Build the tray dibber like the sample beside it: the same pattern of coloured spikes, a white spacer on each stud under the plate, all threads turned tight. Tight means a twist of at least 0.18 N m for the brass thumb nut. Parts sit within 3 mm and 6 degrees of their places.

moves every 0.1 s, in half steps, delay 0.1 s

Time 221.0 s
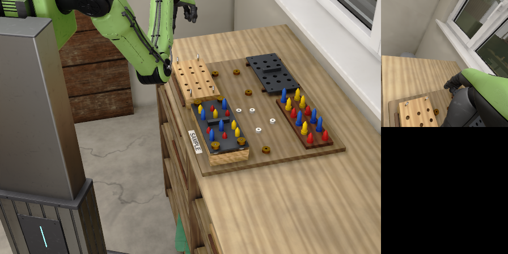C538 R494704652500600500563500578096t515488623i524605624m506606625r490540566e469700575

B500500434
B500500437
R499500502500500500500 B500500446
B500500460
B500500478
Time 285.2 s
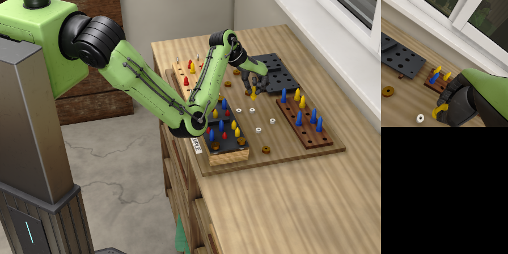C538 R540738611501600500598499522006t515535625i524557626m507556626r490541561e489722544

R445496546500466500500
R444498549501466502500
R442498549501468502500t502506499
R443496551500466500500
R442496549500466500500
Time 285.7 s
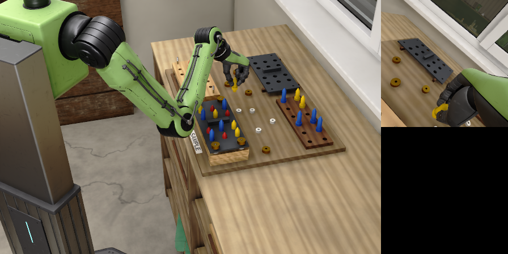C538 R527737622500600500587500549006t515535625i524557626m507556626r490541561e480727552

R440498550500466500500
R440500550501468502500
R440500550501468502500
R450508543500472500500
R467524529500482500500
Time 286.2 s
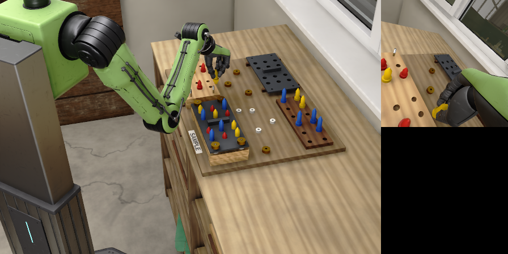C538 R511738636500600500568500573006t516535625i524557626m507555626r490541561e469729561

R483528514500490500500
R493516504
hold
hold
hold
hold
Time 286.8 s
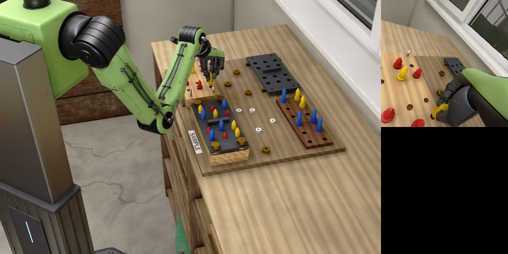C538 R510741637500600500566500575006t516535625i524557626m507555626r490541561e467730561

R501510498
R501518498500502500500
R501522498
R500518500500500500500
R500512500
